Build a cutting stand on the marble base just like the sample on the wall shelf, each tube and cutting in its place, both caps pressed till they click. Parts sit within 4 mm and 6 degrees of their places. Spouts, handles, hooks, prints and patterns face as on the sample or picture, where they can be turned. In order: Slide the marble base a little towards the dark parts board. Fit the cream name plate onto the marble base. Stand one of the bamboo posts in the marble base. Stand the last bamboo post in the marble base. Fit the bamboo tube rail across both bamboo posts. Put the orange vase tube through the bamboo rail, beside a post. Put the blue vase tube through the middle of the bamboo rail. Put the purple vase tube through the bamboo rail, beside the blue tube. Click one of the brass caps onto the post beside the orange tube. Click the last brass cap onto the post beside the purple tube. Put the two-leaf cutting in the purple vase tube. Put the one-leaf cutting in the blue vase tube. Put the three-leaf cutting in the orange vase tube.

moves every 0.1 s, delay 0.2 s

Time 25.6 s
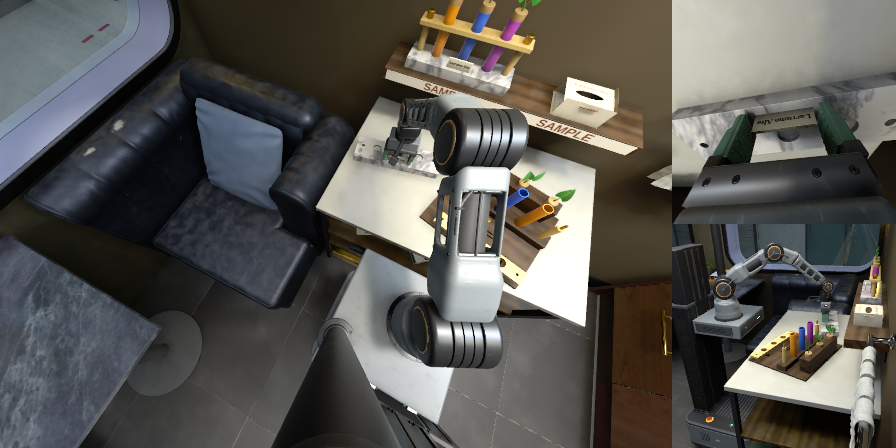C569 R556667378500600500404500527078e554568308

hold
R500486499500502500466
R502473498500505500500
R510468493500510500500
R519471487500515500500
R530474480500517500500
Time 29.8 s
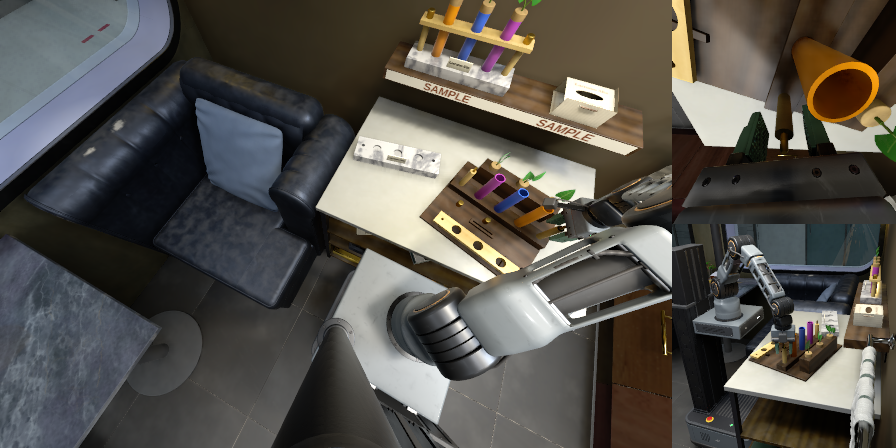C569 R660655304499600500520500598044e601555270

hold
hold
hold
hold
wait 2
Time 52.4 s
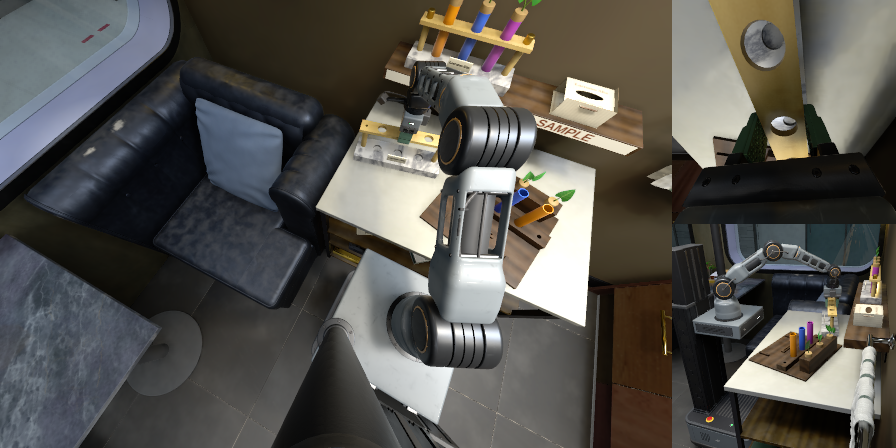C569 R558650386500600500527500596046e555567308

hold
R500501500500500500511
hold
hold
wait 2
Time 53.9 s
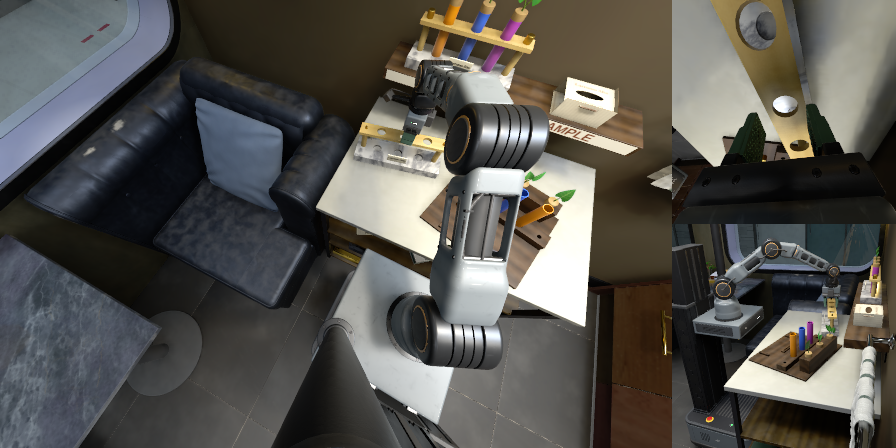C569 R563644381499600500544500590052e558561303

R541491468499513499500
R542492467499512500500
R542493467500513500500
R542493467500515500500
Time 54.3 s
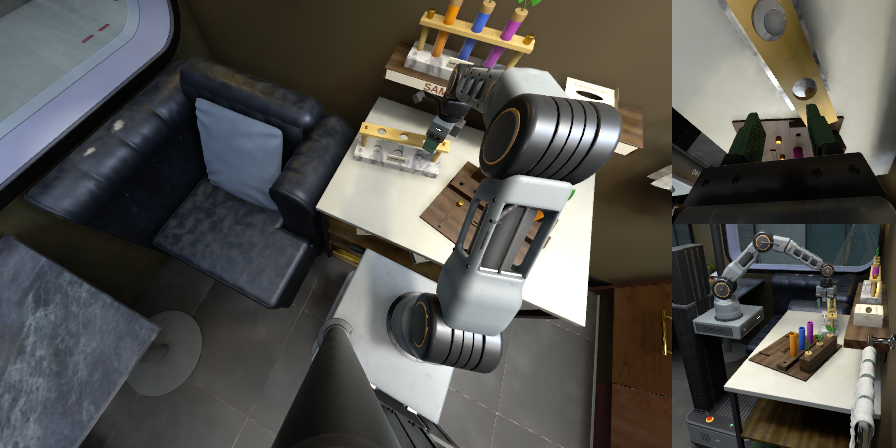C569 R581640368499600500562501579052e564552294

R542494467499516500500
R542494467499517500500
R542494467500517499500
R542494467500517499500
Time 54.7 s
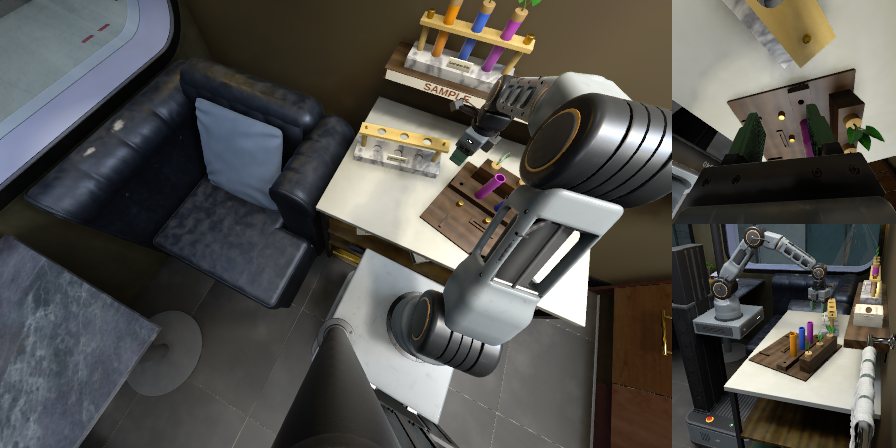C569 R599637354499600500579501562052e571547285

R542494467499517500500
R543494467499516500500
R542494467500515500500
R542494467500514500500
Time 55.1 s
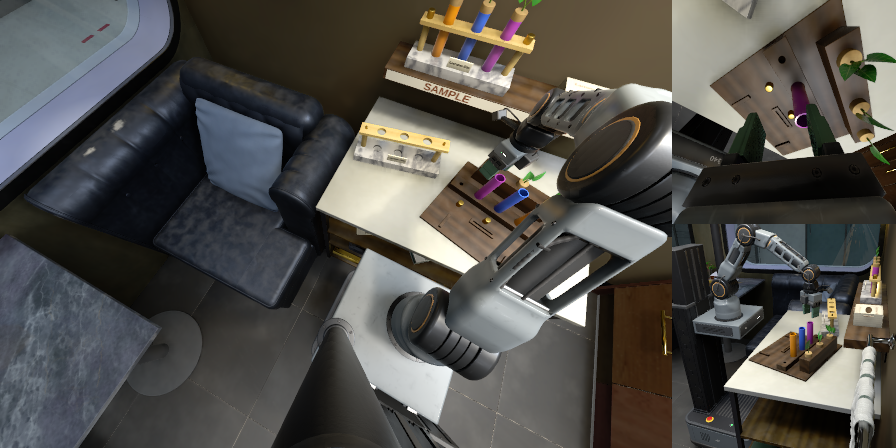C569 R617635340499600500592501540052e576544278

R542495467500513499500
R541497468499513499500
R540500469499515500500
R537503471500517500500
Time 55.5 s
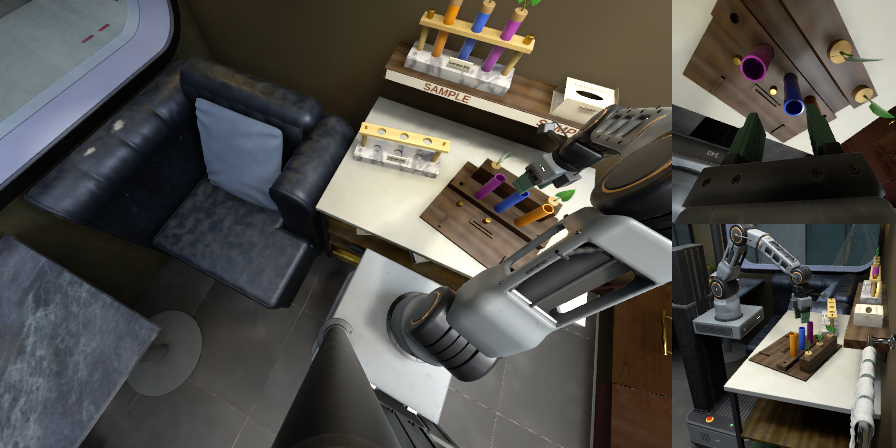C569 R635633326499600500598501521052e583544272

R527507479500517500500
R517509487500516499500
R508507495500511499500
hold
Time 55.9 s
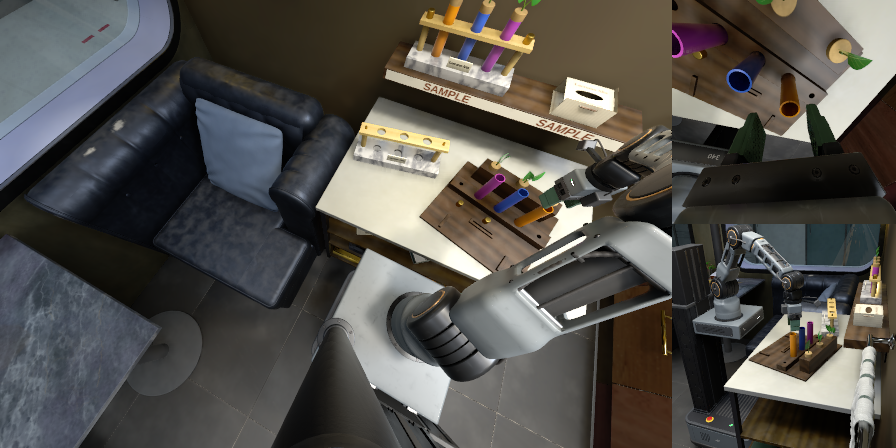C569 R647635316499600500600501496052e589546270

hold
hold
R499513500
R499525500
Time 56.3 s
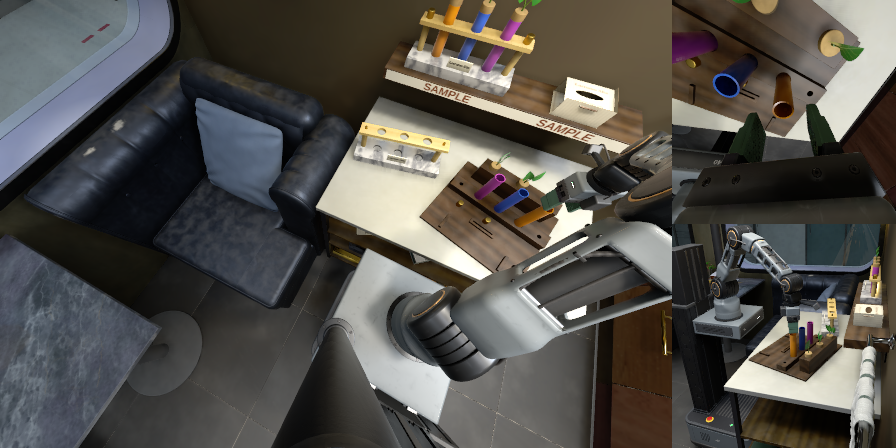C569 R648636316500600500600500492052e589546270

R499530500
R500526500
R500516500
hold
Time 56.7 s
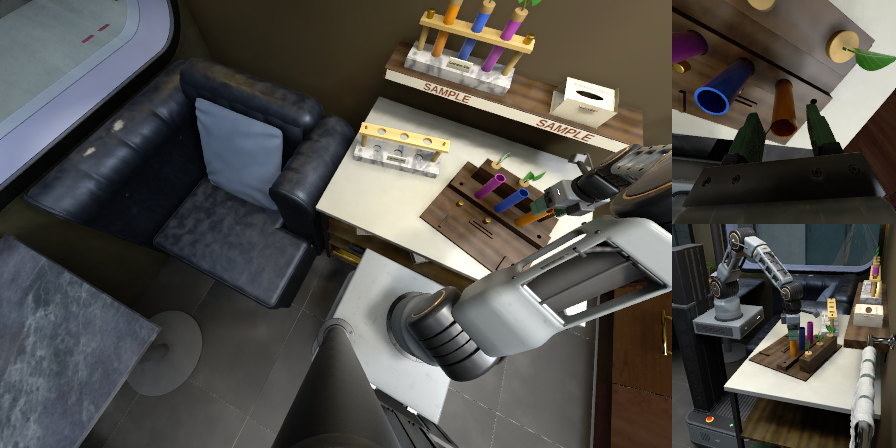C569 R648647316500600500600500492052e592549272

R500499500500500500500
R500499500500500500473
hold
hold
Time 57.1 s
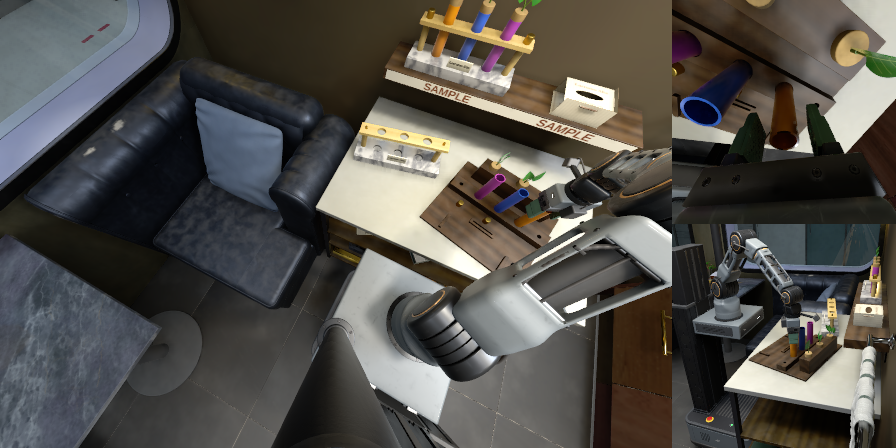C569 R648648316500600500600500492052e593550273

hold
hold
hold
hold
hold
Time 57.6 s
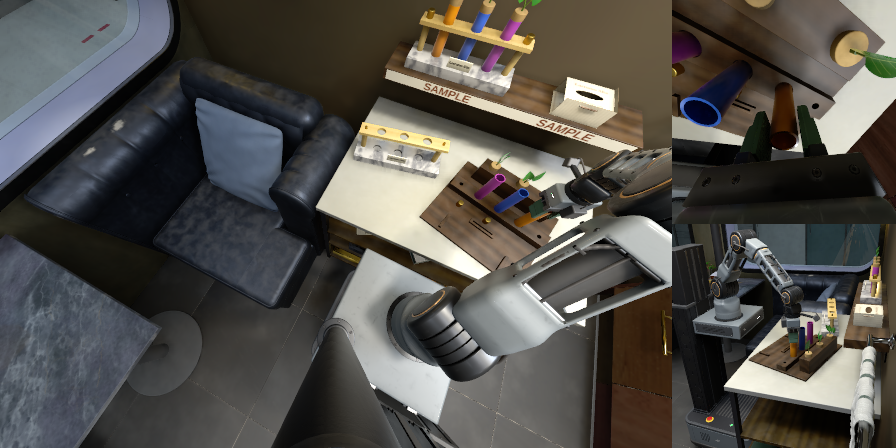C569 R648648316500600500600500492029e593550273

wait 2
R500483500
R497467500
R484462497500501500500
R469468497499503500500
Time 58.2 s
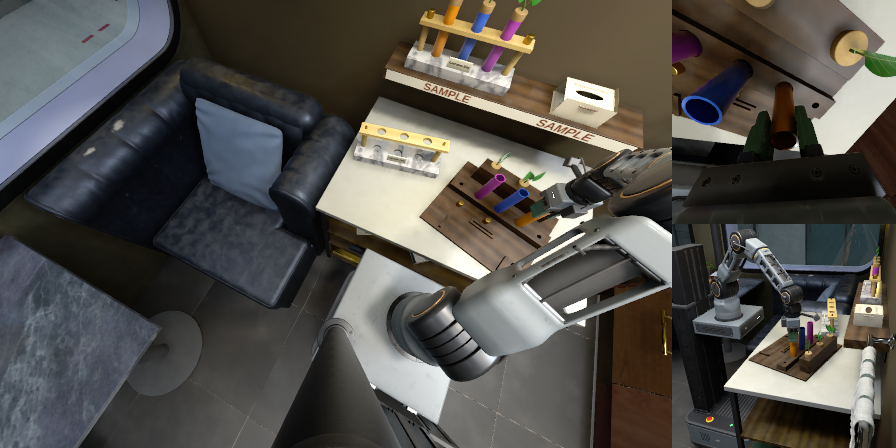C569 R648644316500600500600500492028e590547271

R459476507499503500500
R454484520500502501500
R453490529500502501500
R454492533
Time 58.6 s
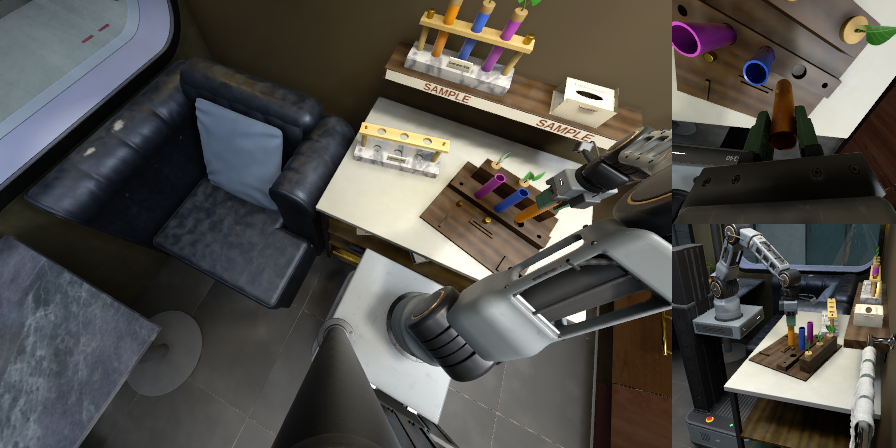C568 R634631318500600500599500489028e579540267

R455492534500502500500
R456493535
R456494535501502501500
R456494536501502501500
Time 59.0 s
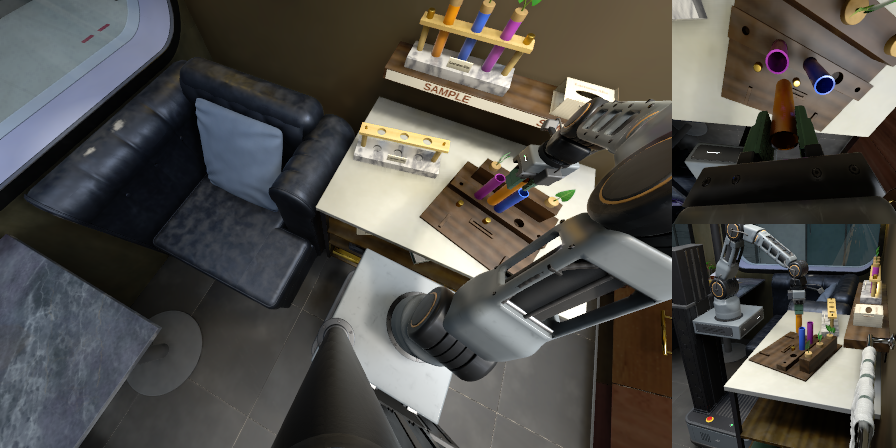C569 R614627331500600499599500486028e571539270

R456493536500503500500
R457493535
R456494535500502501500
R456494536501502501500
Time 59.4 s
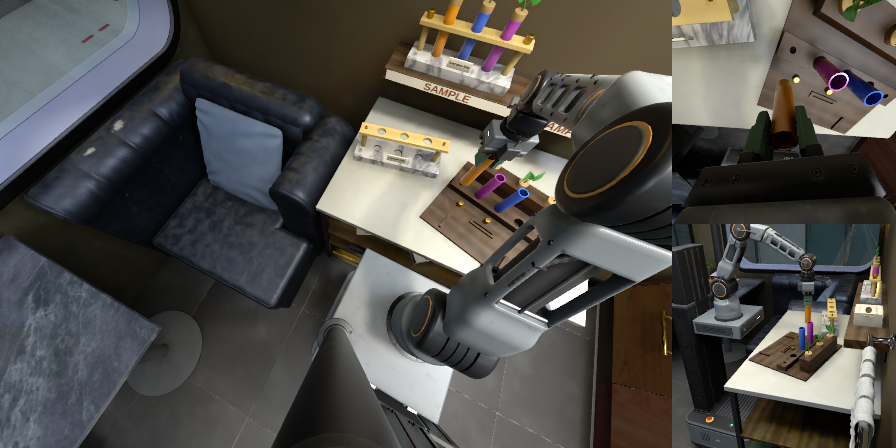C569 R596624346500600499598500483028e565540276

R456493536501502500500
R456493535500502500500
R456494535500502501500
R457494535501502501500
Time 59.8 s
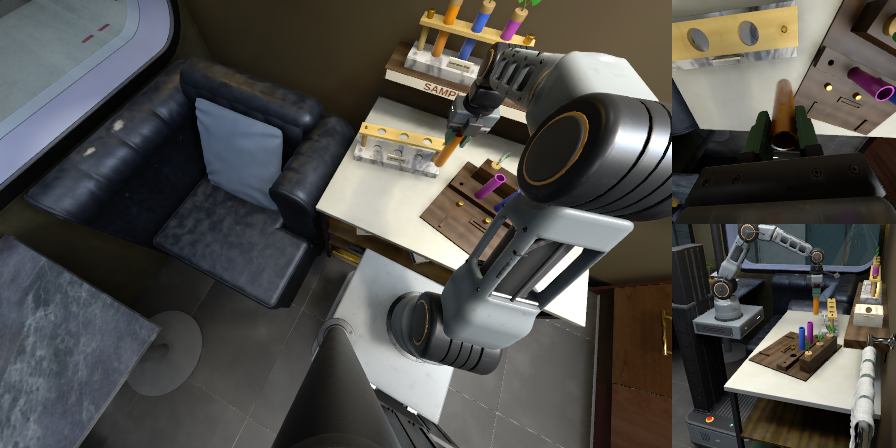C569 R576622361500600500598500480028e560544284

R456494535501502500500
R456495535
R457498535500502500500
R458500534
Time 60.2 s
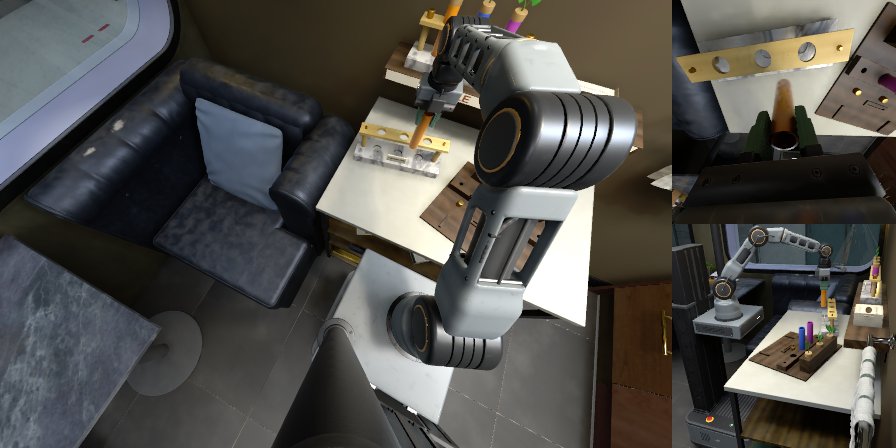C569 R557619376500600500597500477028e554552295

R466506528501502501500
R475510520501503501500
R488508510
R496503503
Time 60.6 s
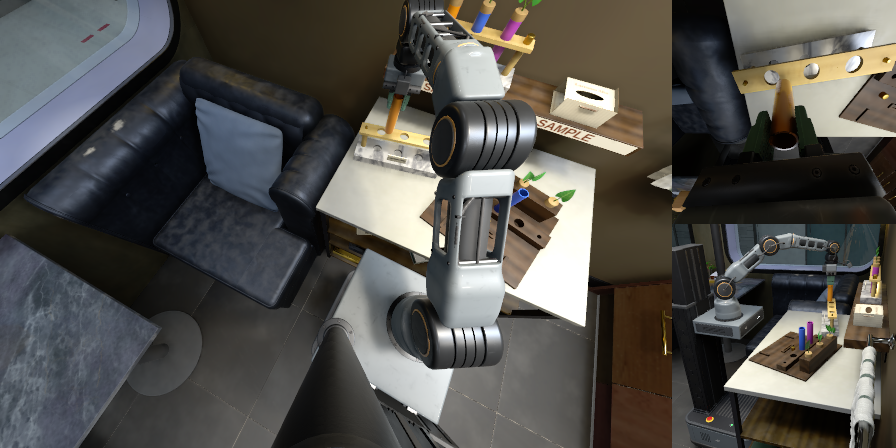C569 R541620389500600500597500474028e547565306

hold
hold
R501504501
R501508500
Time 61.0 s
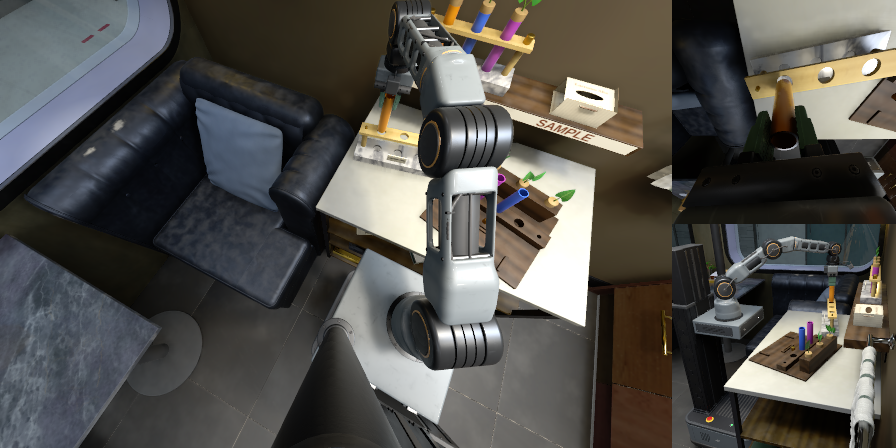C569 R539622391500600500596500473028e547566306

R501510500
R500509500
R500506500
hold
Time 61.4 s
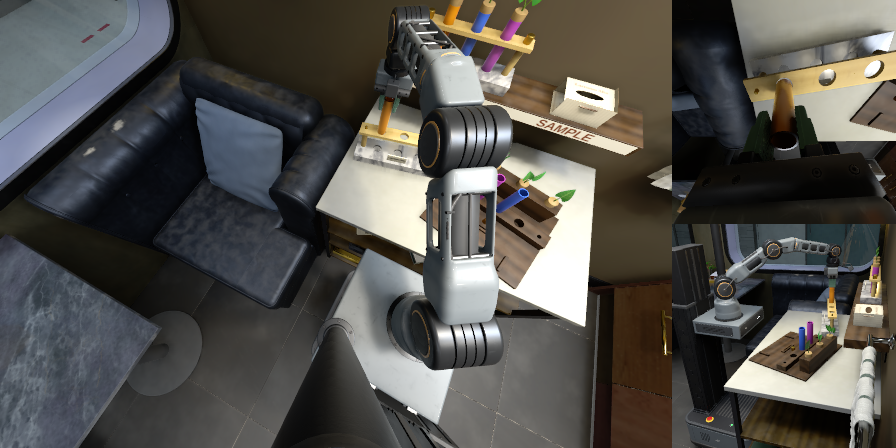C569 R539625391500600500596500473028e547566307

hold
hold
R500514500
R500529500
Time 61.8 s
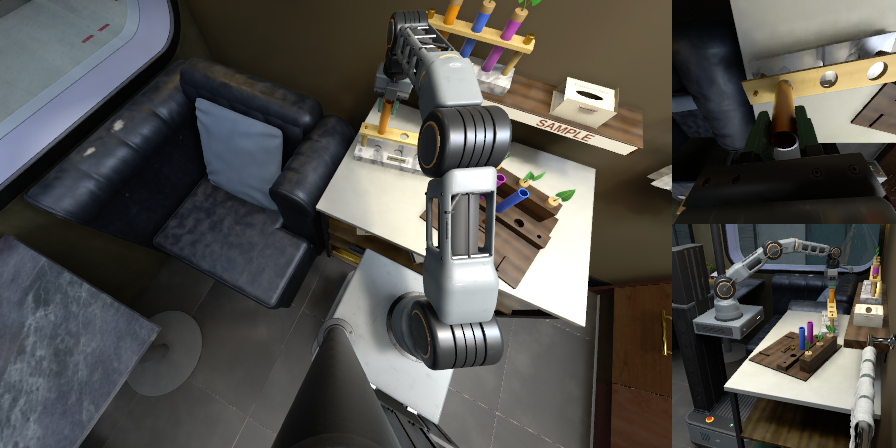C569 R539626391500600500596500473028e547566307

R500538500
R501537500
R501530500
R500520500
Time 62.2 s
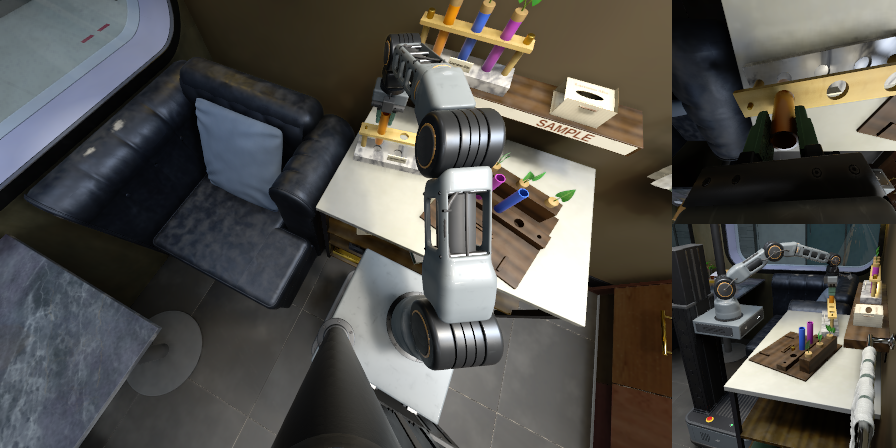C569 R539640391500600500596500473028e547570309

R500509499
R500502499
R500501500
hold
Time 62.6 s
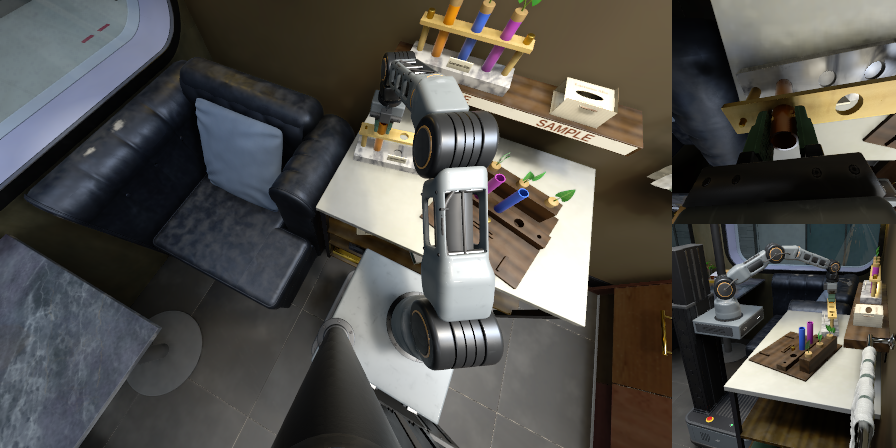C569 R539646391500600500596500473028e547571310

R500501500499500500511
hold
R500501500500500500500
hold
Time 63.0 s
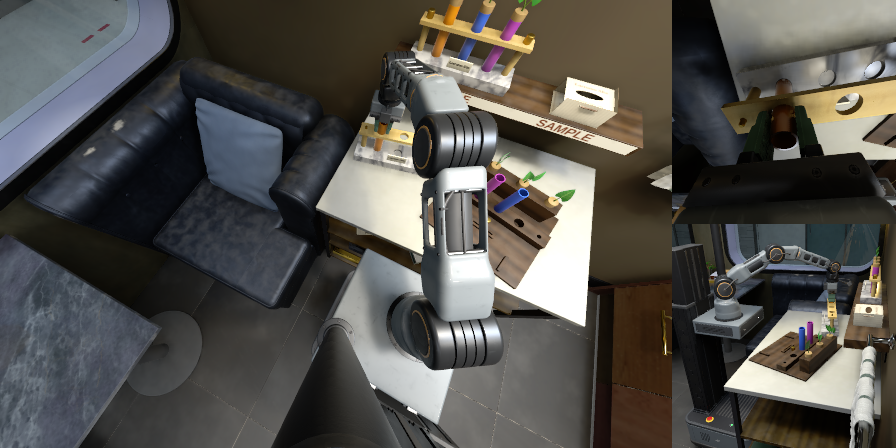C569 R539646391500600499596500473030e547572310

hold
hold
hold
hold
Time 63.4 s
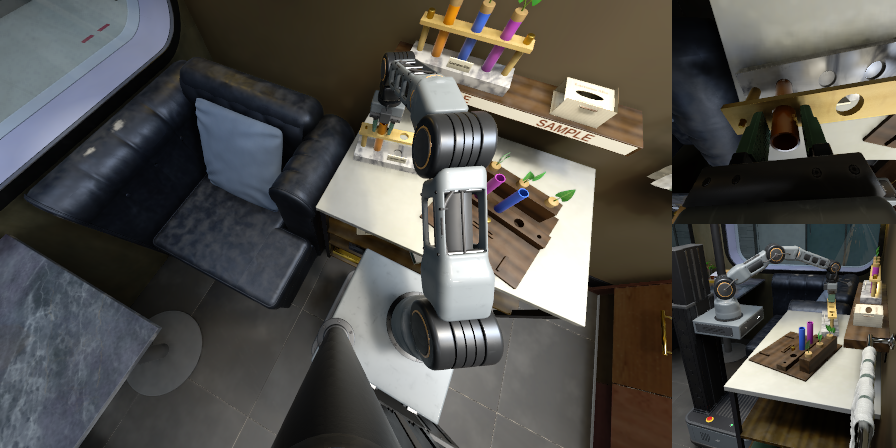C569 R539646391500600500596500473039e547572310

R501484499500501500513
R505470497500503500500
R520469487500505500500
R536479476500507500500
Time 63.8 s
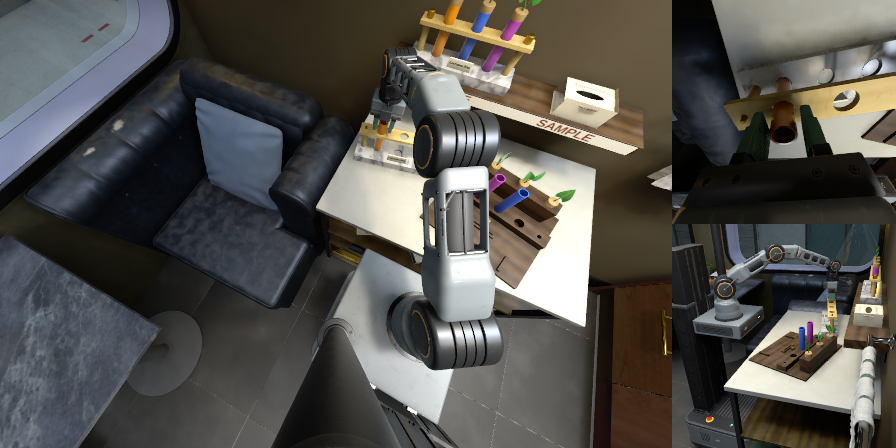C569 R540640390500600500596500471039e547569308

R545487470500507500500
R547492469500506500500
R546496469499505500500
R547498469499505500500
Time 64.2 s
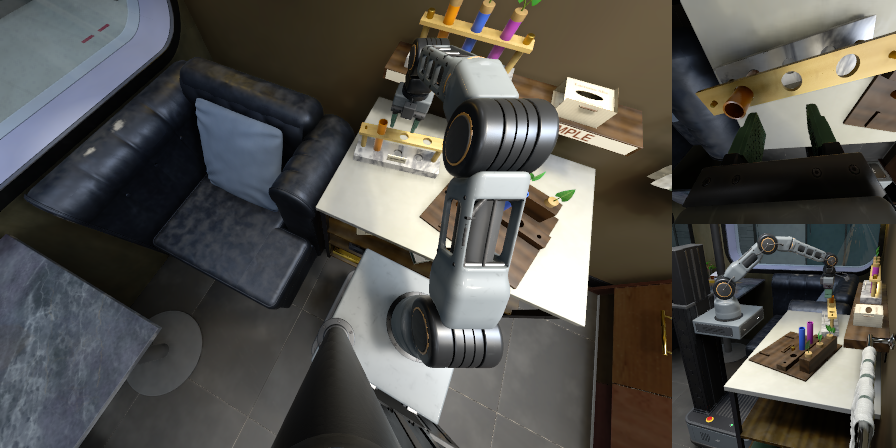C569 R557633379500600500592500462052e555556299

R547498469500506500500
R546498470500506499500
R547498469500506499500
R547499469499506500500
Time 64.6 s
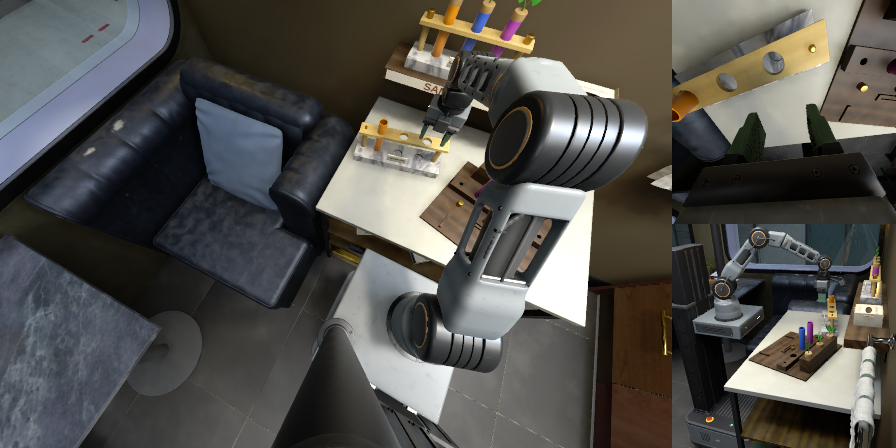C569 R577632366499600500589501454052e562548289

R547499469499506500500
R547498469500506500500
R546498469500506500500
R547499469499506499500
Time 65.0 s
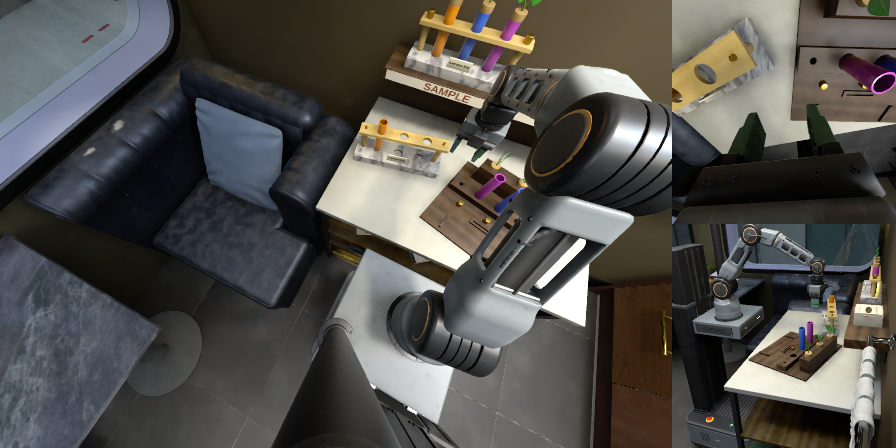C569 R598631352499600500584501446052e569544282

R547499470499505499500
R547500469500504500500
R547502469500505500500
R545505471500506499500
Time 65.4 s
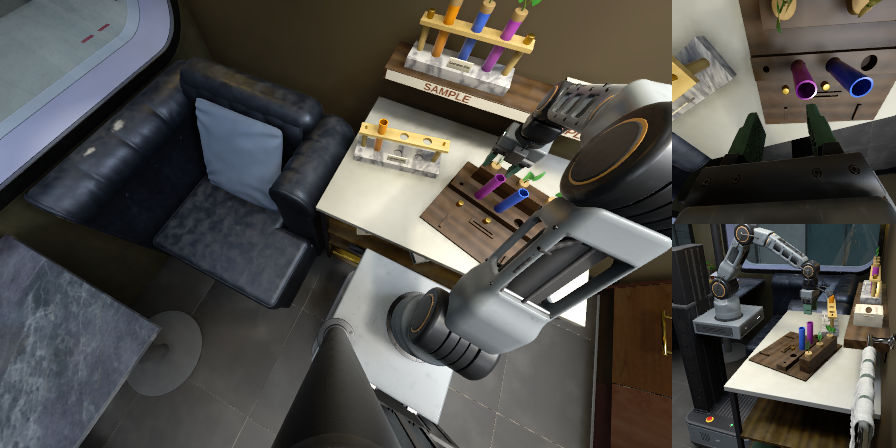C569 R618631339499600500580501440052e576543276

R536510477499507499500
R526513483499507500500
R513509492500505500500
R504504497
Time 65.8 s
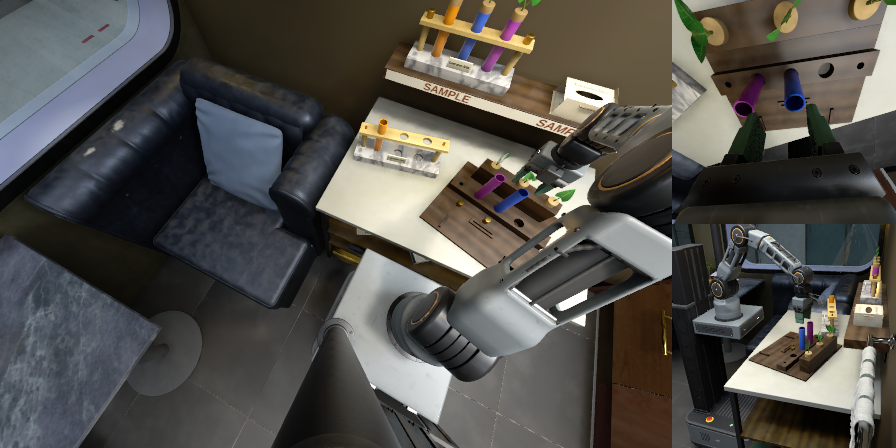C569 R634635329499600500574500433052e583545274

hold
hold
R499512501
R499525501
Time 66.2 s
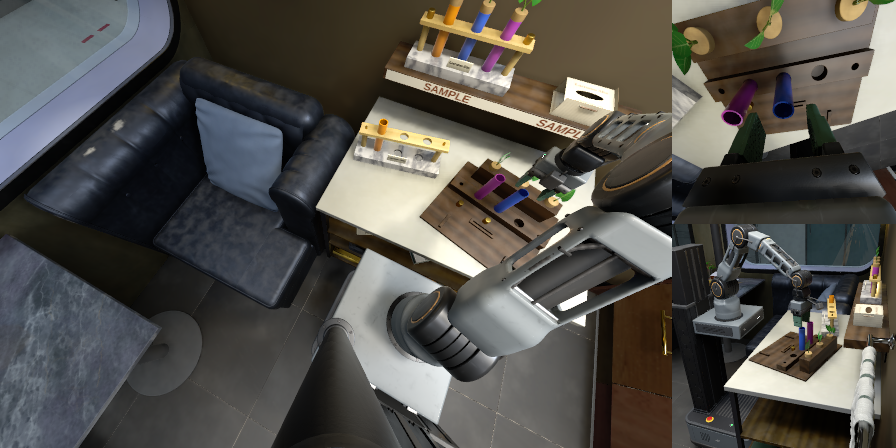C569 R635636328499600500573500431052e584545274

R500530500
R500526500
R500515499
R500505500
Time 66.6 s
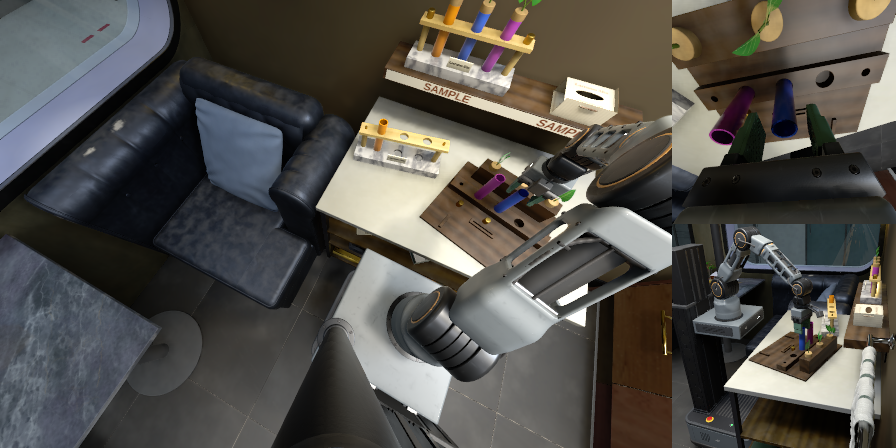C569 R634647328499600500573500431052e587549278

hold
R500500500500500500473
hold
hold
hold
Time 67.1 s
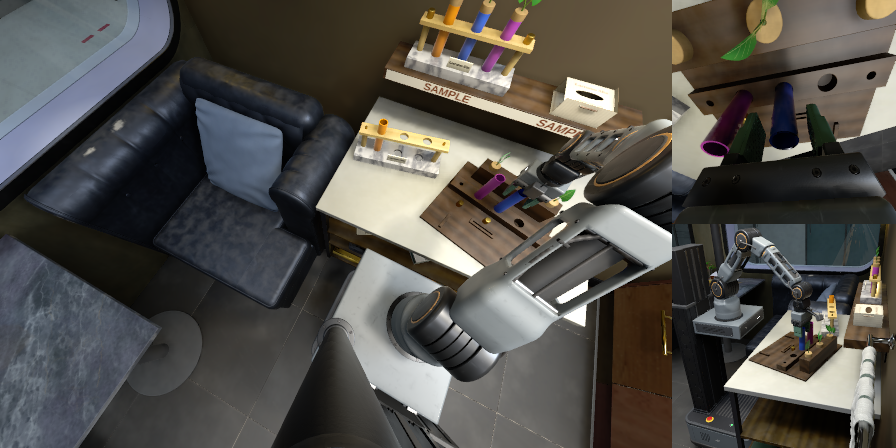C569 R635648328499600500573500431052e587549278

hold
hold
hold
hold
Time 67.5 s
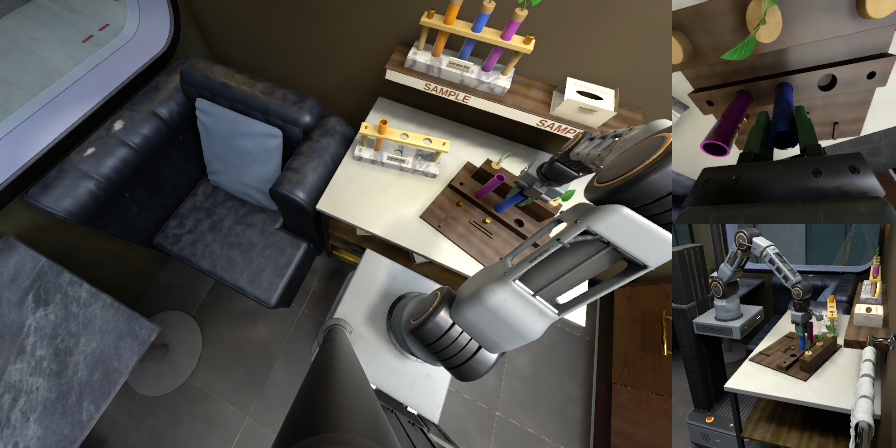C569 R635648328499600500573500431028e587549278

R500485500
R498470500500499500500
R487464496500496500500
R475467495500493500500
R464474504500492500500
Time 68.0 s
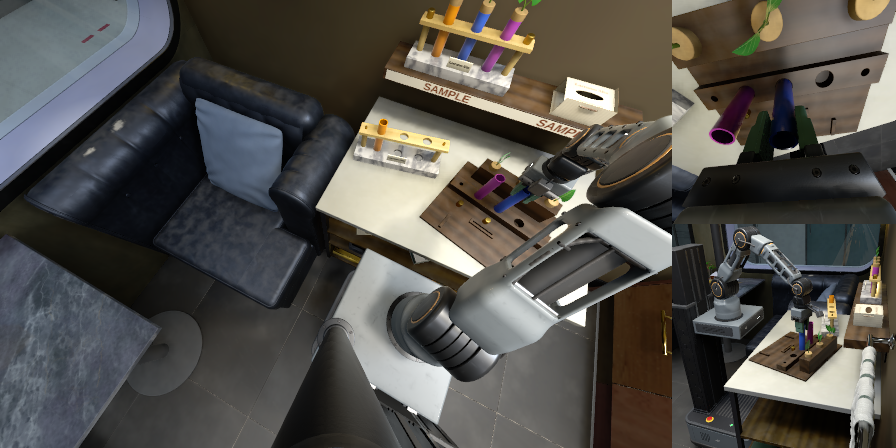C569 R634640328499600500574500432028e583545274

R458481515500492500500
R456487524500494500500
R456489527500495500500
R458490529500495501500
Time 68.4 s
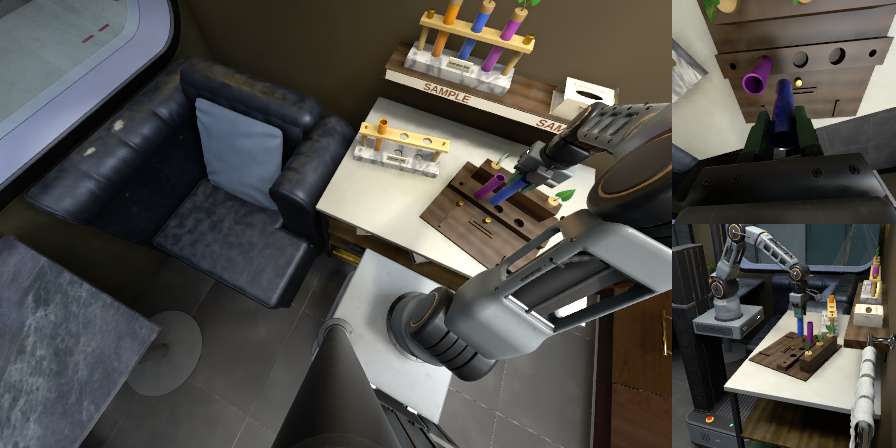C569 R618630331500600500581500441028e573540271

R458490531500494501500
R459491531500494500500
R459492531500494500500
R459492532500494501500
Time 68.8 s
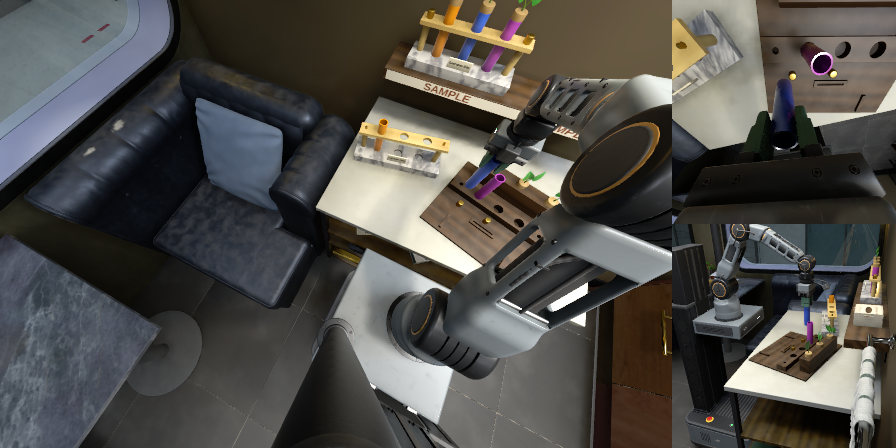C569 R599625344500600500585500448028e567540275

R459492532500494501500
R459492532500495500500
R459491532500495500500
R460493533501495500500
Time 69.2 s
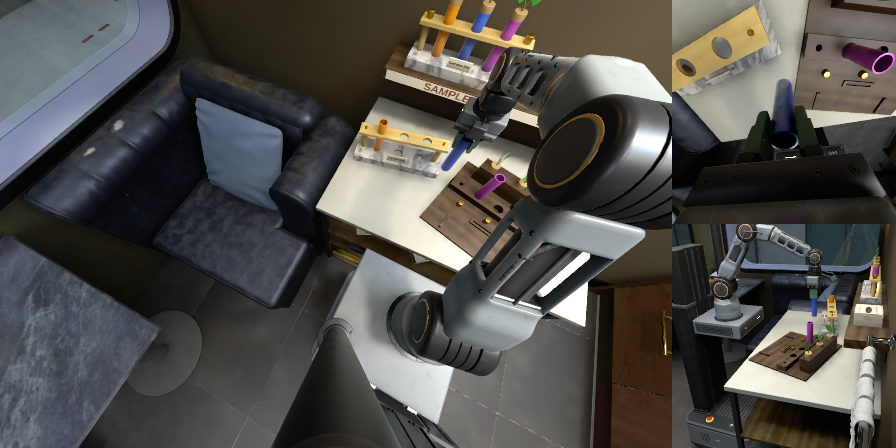C569 R581622357500600499590500455028e562543282

R462495535501494501500
R465497538500493501500
R470501539500493500500
R481506535501493500500
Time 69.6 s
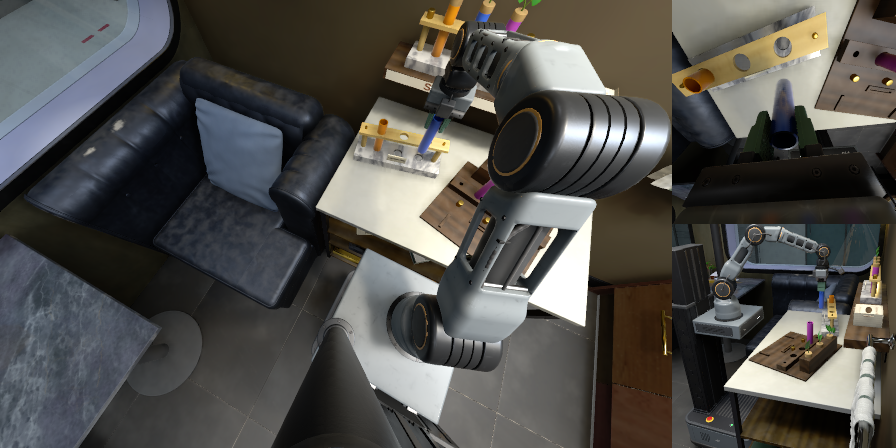C569 R565619372500600499593500463028e557550292

R493508527501493500500
R500505515
R501502505
hold
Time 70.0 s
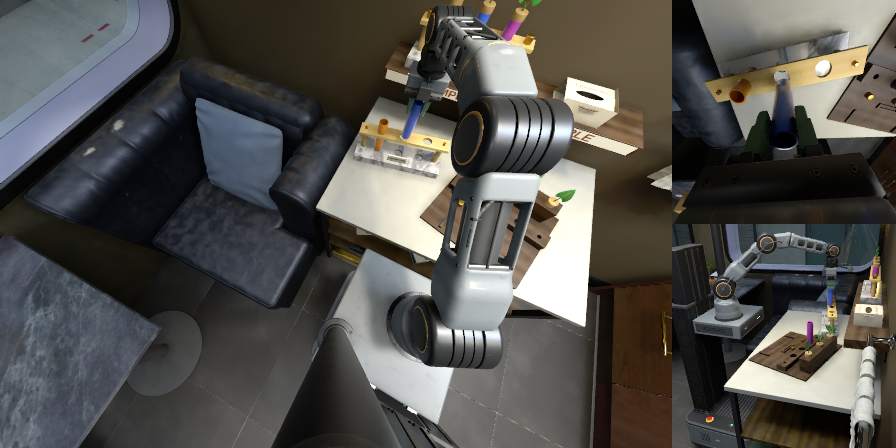C569 R558621385500600500596500473028e555559302

hold
hold
R500500500
R500502500
